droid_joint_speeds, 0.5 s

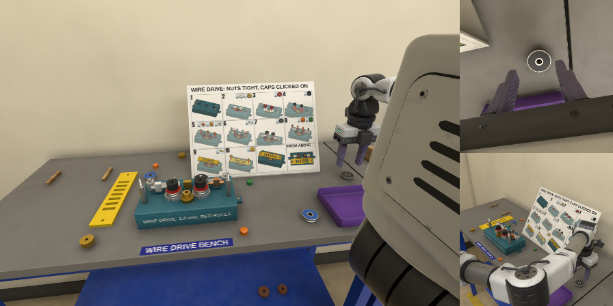R joints 78 103 -94 101 -79 84 21, 691 -242 58, -1 -1 -100, 1 -100 1, 51. Torso joints 605. Base. Camera 143 184 412, 88 -9 -47, -11 -99 -1

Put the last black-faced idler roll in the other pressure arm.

[0.00, -0.02, -0.03, 0.00, -0.02, -0.02, -0.01, 0.53, 0.000, 0.000, 0.000, 0.000]
